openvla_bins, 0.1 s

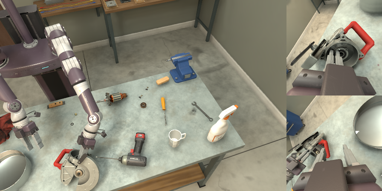R -528 250 1018, 30 91 30, -93 20 31, 56. L -313 315 1057, -34 93 14, -51 -31 80, 8. Base. Camera 2007, -3 -62 -78

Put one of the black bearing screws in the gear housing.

128 128 128 128 128 128 152 128 128 128 128 128 128 63 128 128 128
